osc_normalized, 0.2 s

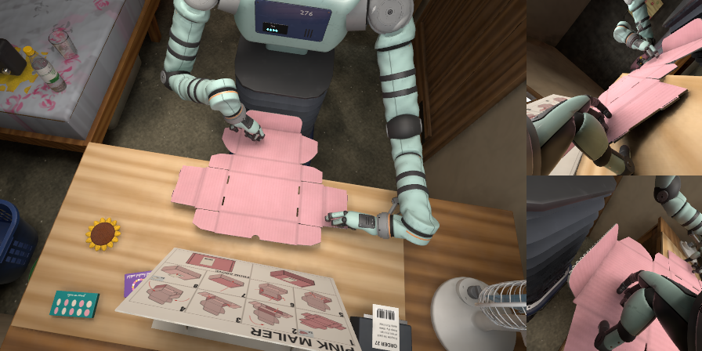R 330 -87 742, -3 -21 -98, 17 96 -21, 34, tips 13 8 92, 13 71 93, 5 37 62. L 578 204 776, 0 -42 -91, 0 91 -42, 34, tips 13 -7 93, 12 -71 93, 5 -37 62. Base. Camera 820 -4 1600, -39 -1 -92, -14 99 5

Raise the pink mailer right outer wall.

[0.000, 0.000, 0.000, 0.000, 0.000, 0.000, 0.17, 0.000, 0.000, 0.000, 0.000, 0.000, 0.000, 0.000, 0.000, 0.000, 0.002, -0.059, 0.000, 0.000, 0.000, 0.000, 0.16, 0.000, 0.000, 0.000, 0.000, 0.000, 0.000, 0.000, 0.000, 0.000, 0.000, 0.000, 0.000]
